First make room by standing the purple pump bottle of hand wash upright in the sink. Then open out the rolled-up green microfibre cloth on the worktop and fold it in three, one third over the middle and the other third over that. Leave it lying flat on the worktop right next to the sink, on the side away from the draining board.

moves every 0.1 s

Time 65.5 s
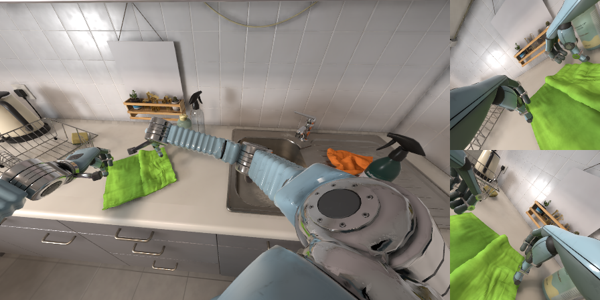C540 R424604381497600506444494583056t516547628i525620628m506620627r489621623l473620606e521576333 L386603350497599512530512405027t516432626i525388627m507389627r489388623l473385606e389553234

R496506523502491502500t500511500i500495500m500495500r500495500l500495500 L480500540498502500500
R498511512502495502500t500511499i500495500m500495500r500495500 L483501535498502500500
R500511505t500511499r500497500 L488505526
Rt500503500i500499500m500499500 L493510514
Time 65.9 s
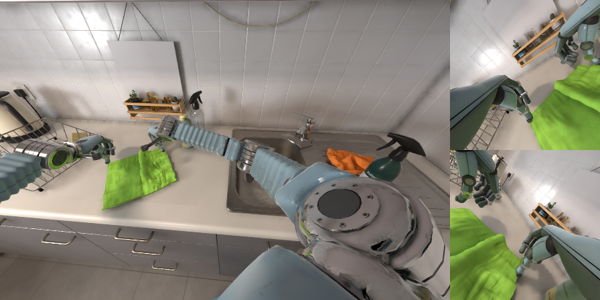C540 R423608387495600507437491577037t516559628i525613628m506613627r489614623l473616606e522576333 L379604364499600508526508404027t516432626i525388627m507389627r489388623l473385606e398550251

R500500500500500500500t500503500i499496499m500497499 L496511505
R500499499t500504499i500499500m500499500
Rt500503499
Rt500503499
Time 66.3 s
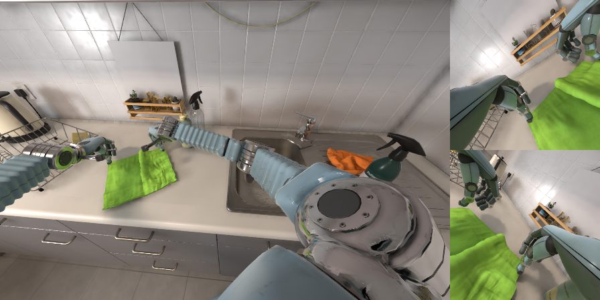C540 R423608388495600507437491577029t516565627i525610627m506611627r489612623l473615606e522576333 L378607367498600509527509404027t516432626i525388627m507389627r489388623l473385606e400552253

Ri500501500
hold
R500500500
R498503499500499500500 L500503498
R494507499500497500500 L500510495499498500500
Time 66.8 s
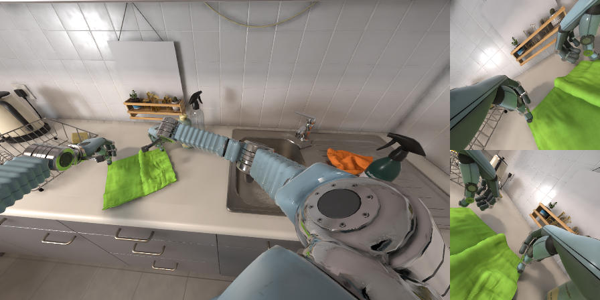C540 R422609388495600507436491577028t516567626i525611627m506611627r489612623l473615606e521576333 L378608366498600509527509404027t516432626i525388627m507389627r489388623l473385606e400552253

R493512499500497501500 L499516495499497500500
R496516500 L499518498
R499516500 L500515500
R500510500500500500500 L501509500
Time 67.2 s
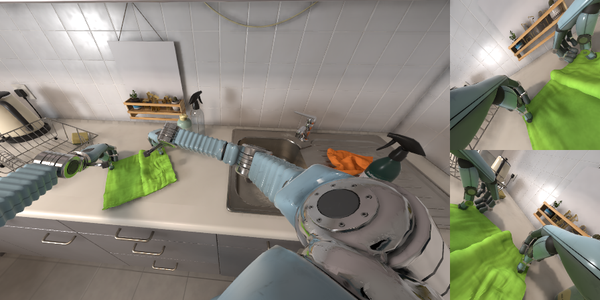C540 R420614388493600507434490575027t516567626i525611627m506611627r489612623l473615606e520578332 L377614365498600508529509405027t516432626i525388627m507389627r489388623l473385606e401556253

R501508500 L500506499
R500507500 L500506500
Rt500503502i500495500m500495500r500495500l500495500 Lt500498502i500505500m500505500r500505500l500505500
Rt501504500 Lt500497500
R501506500t501506500i500495500m500495500r500495500l500495500 Lt501496500m500505500r500505500l500505500
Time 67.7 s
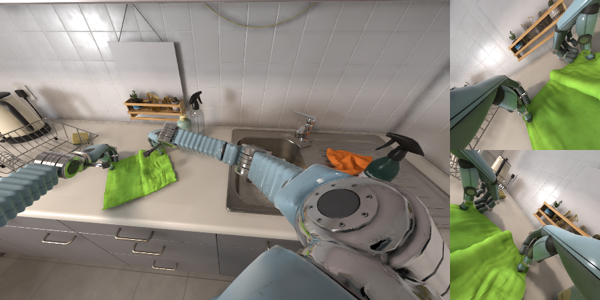C540 R420614388493600507434490575021t515569627i525608628m506607627r489608623l473611606e519578332 L377614366497600508529509405021t515430627i525392627m507392627r489392623l473389606e401556254

Ri500495500m500495500r500495500l500495500 L499506501t501496499i500505500m500505500r500505500l500505500
Ri500495500m500495500r500495500l500495500 Lm500505500r500505500l500505500
Ri500495500m500495500r500495500l500495500 Li500504500m500505500r500505500l500505500
Rt500500499i500495500m500495500r500495500l500495500 Li500504500m500505500r500505500l500505500
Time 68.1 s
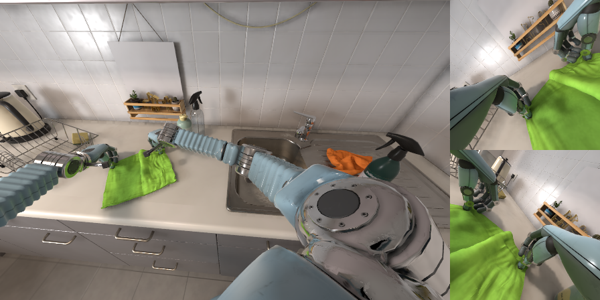C540 R420614388493600507434490575010t516575627i525602628m506602627r489603623l473606606e520578332 L377614366498600508529509405011t516424627i525397627m507398627r489397623l473394606e401556254

Rt500503500i500495500m500495500r500495500l500495500 L499505500t500496499i500504500m500505500r500505500l500505500
Rt500505500i500495500m500495500r500495500l500495500 Li500504500m500505500r500505500l500505500
Rt500504500i500495500m500495500r500495500l500495500 Lt500496500i500504500m500505500r500505500l500505500
Rt500500499i500494500m500495500r500495500l500495500 L499505501t500497500i500504500m500505500r500505500l500505500
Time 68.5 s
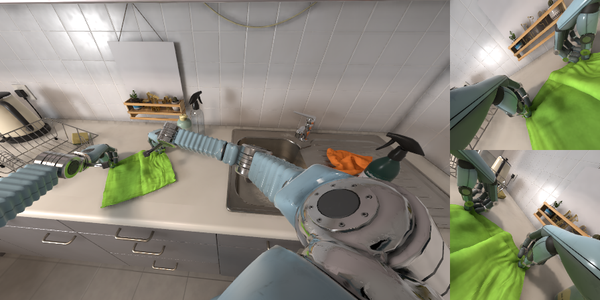C540 R420614388493600507434490575001t516578627i525596628m506596628r489596623l472599606e520578332 L377614365498600508529509405002t516421626i525401627m507404627r489404623l472401606e401556254

R501506501t500503500i500494500m500495500r500495500l500495500 Li500504500m500505500r500505500l500505500
Rt500502500i500495500m500494500r500495500l500495500 Lt500508502i500504501m500506500r500505500l500505500
R501506501t501503499i499498499m500499499 Li500504500m500501499
Rt501510497i498494498m500496498 Li500505500
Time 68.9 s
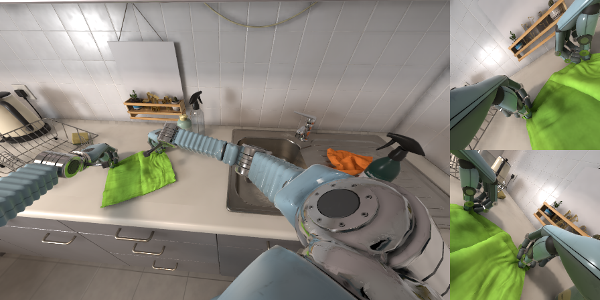C540 R420614388493600507434490575000t516577627i526592628m507594628r489591623l472594606e520578332 L377614366497600509529509405001t516424627i525405628m507407628r489409623l472406606e402556254

R501507500t502518493i497490496m499492497 Lt500501500i500501500m500502499
Rt502519493i497489496 Lt501489497i499502499m500504499
Lt501483495i499504498m499506499
R501506501 Lt502479492i498508497m499508498
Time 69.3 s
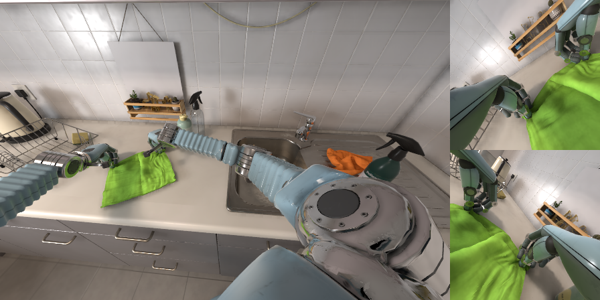C540 R420614388493600507434490575000t515579626i525592628m506595628r489590623l472593606e520578332 L378614366497600508529509405000t516422627i525407627m507407627r489410623l472407606e401556254

Lm499508498
Lt502483493
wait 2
R502505501 L497505498
R504504502 L494503497
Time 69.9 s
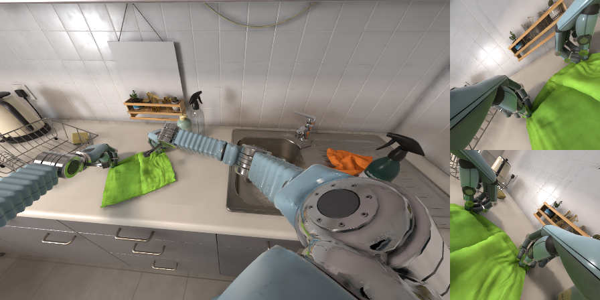C540 R420614388493600507434490575000t515580626i525592628m506595628r489590623l472593606e520578332 L377614365497600508529509405000t516421626i524407627m507407627r489410623l472407606e401556254

R504503503 L493502496
R504501502 L494501496
hold
Rm500491497 L498501499
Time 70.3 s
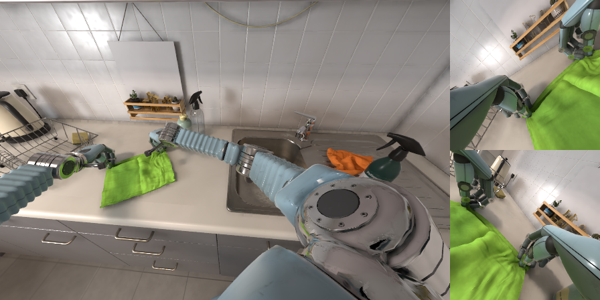C540 R421614388493600507434490575000t515580626i525592628m506595628r489590623l472593606e521578332 L376614364498600508529509405000t516421627i524407627m507407627r489410623l472407606e401556252

hold
hold
R502495498 L501495497
R504487495 L503487493501500501500
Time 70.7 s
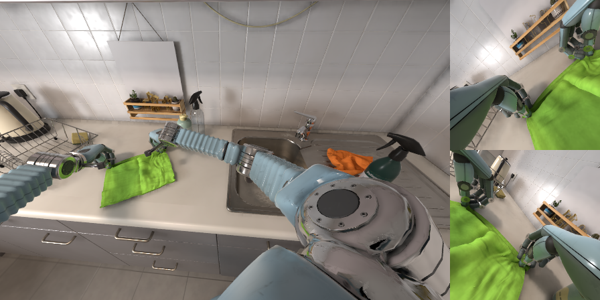C540 R421614388494600507434491575000t515580626i525592628m507595628r489590623l472593606e521578332 L375614364498600508529508405000t516421627i524407627m507407627r489410623l472407606e400555251

R507481488503500502500 L506482488504500502500
R510480482506501505500 L510482481507500502500
R513486477508501507500 L513486476510501503500
R514492474509501507500 L515491473512501503500
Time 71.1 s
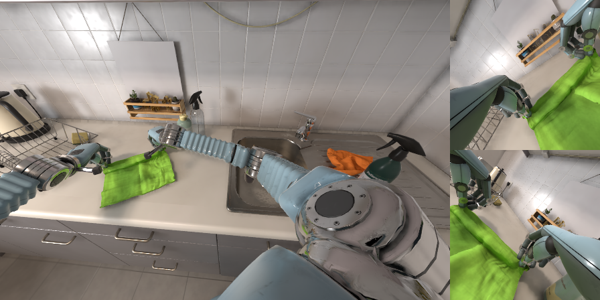C540 R425606381487598515436480574000t515580626i525592628m507595628r489590623l472593606e529581331 L379606357493598518529519406000t516421626i524407627m507407627r489410623l472407606e392557238

R516498472509501507500 L515497472512501503500
R515502472508500507500 L515502473510501503500
R512507478506500505500 L512507478508500502500
R508510487504500503500 L507510486506500501500
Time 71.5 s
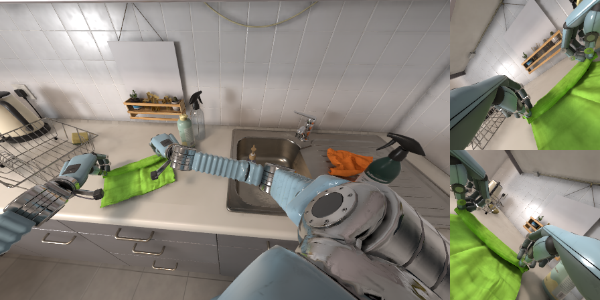C540 R431606371478594527439465571000t515580626i525592628m507595628r489590623l472593606e539591324 L385606346489594533527535410000t516421626i524407627m507407627r489410623l472407606e391570222

R501511497502500502500 L502512497
R497510505e499501500 L498510505
R498506505t503513494m500493497 L498506506
hold
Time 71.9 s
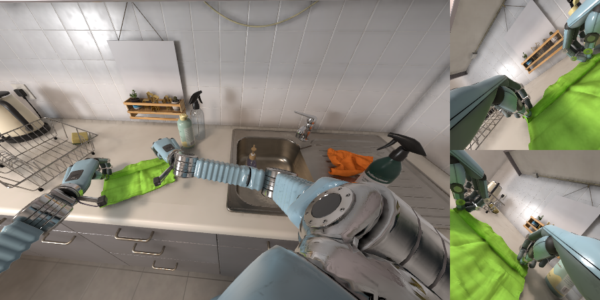C540 R431610371476593528440463571000t515585624i524590627m507592628r489590623l472593606e540592322 L385610346489593535527537411000t516421626i524407627m507407627r489410623l472407606e393574221

hold
R500500500i498491497
hold
hold
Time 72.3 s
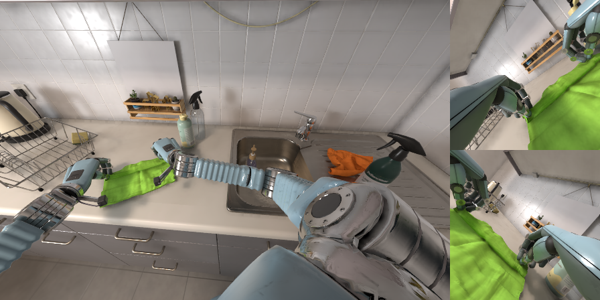C540 R431610371476593528440463571000t515585624i525590627m508592628r489590623l472593606e540592322 L385610346489593535527537411000t516421626i524407627m507407627r489410623l472407606e393574221

R500499499m498493498
hold
hold
hold
Rm500493497
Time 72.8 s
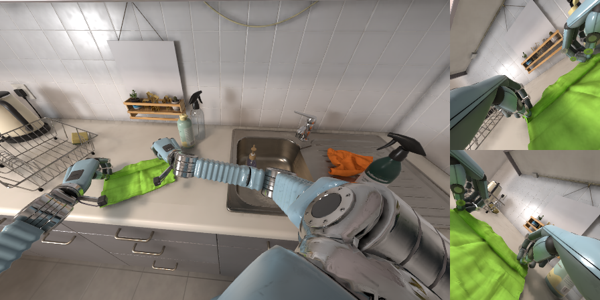C540 R431609371476593528440463571000t515585624i525590627m506592628r489590623l472593606e540592322 L385610346489593535527537411000t516421626i524407627m507407627r489410623l472407606e393574221

hold
hold
hold
hold
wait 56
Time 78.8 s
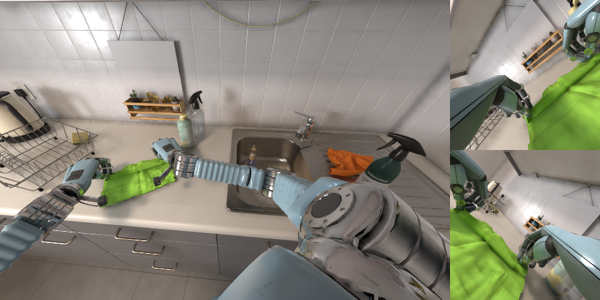C540 R431610371476593528440463571000t515585624i525590627m507592628r489590623l472593606e540592322 L385610346489593535527537411000t516421626i524407627m507407627r489410623l472407606e393574221

R499498501498500498500
R498495502496500496500
R496491503493500494500
R495489504490500492500
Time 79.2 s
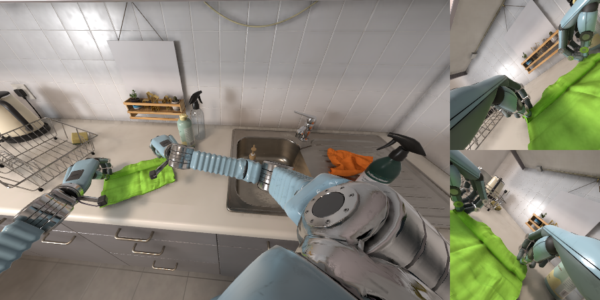C540 R430607372483596521438473573000t515585624i525590627m507592628r489590623l472593606e537588325 L385610346489593535527537411000t516421626i524407627m507407627r489410623l472407606e393574221

R495488505490499492500
R495489505490499492500
R496491503492500494500t501506498i499499499m499499499r500504500l500504500
R498493502495500496500t502504498i500501499m499501499
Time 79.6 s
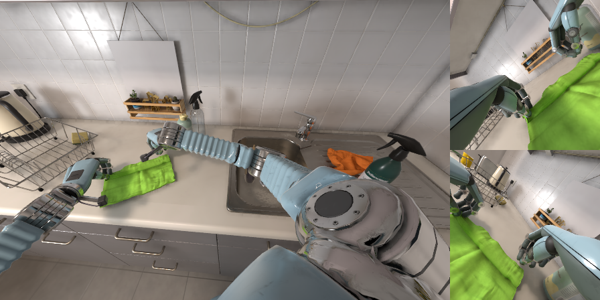C540 R428603373492599508435489575000t515585624i525590627m507592628r489591623l472594606e530580332 L385610346489593535527537411000t516421626i524407627m507407627r489410623l472407606e393574221

R499497500498500498500t501499499i501505500m499505499r500507500l500507500
R500499500t501490501i502512501m499508500r500511500l500511501
Rt501486502i500514501m499514500r500511500l499515500
Rt500487502i500514500m500514500r500511500l500511500
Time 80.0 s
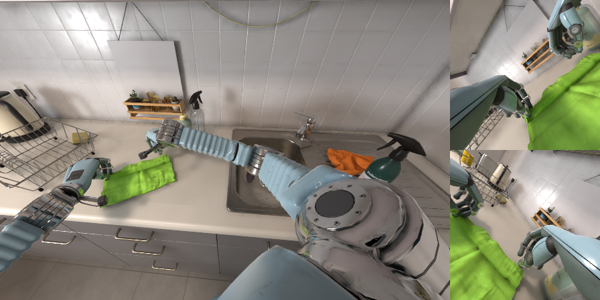C540 R428603373494600506435492576012t517575625i526604628m506604628r489604623l472609607e529579332 L385610346489593535527537411000t516421626i524407627m507407627r489410623l472407606e393574221

Rt500491502i499508500m500509500r500508500l500507499
hold
Rt500497500i499501500
hold
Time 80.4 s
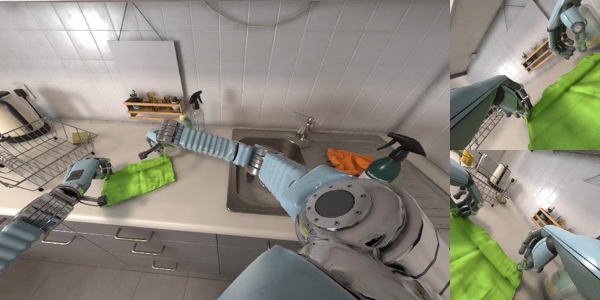C540 R428603373494600506435491576025t516569627i525610628m506610628r489610623l472613606e529579332 L385610346489593535527537411000t516421626i524407627m507407627r489410623l472407606e393574221

Rt500500499i499499500m501499500
Rt500501498i500499499m501499499
hold
hold
